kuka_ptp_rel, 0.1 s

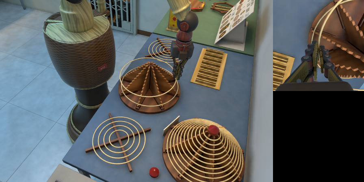R joints -20 23 33 89 0 35 63, 566 193 140, -1 -1 -100, -69 -73 1, 3. Torso joints 289. Base. Camera 987 -455 825, -50 46 -73, 68 74 0

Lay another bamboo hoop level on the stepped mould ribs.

PTP_REL {A1 -0.91, A2 1.06, A3 0.49, A4 -0.48, A5 0.02, A6 -1.07, A7 0.89}
GRIP(0.0)
